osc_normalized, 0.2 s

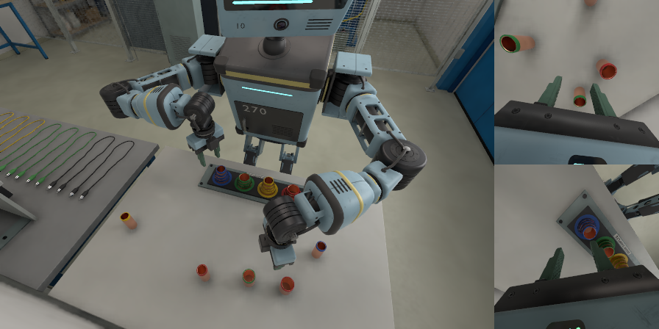R 340 -144 156, -1 1 -100, -87 49 1, 51. L 576 147 109, 0 -1 -100, 87 49 0, 55. Base. Camera 801 143 727, -62 -20 -75, -31 95 0

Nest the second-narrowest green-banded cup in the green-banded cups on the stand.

[0.044, -0.294, -0.011, 0.000, 0.000, 0.000, 0.08, 0.190, -0.168, -0.045, 0.000, 0.000, 0.000, 0.00, 0.000, 0.000, 0.000]
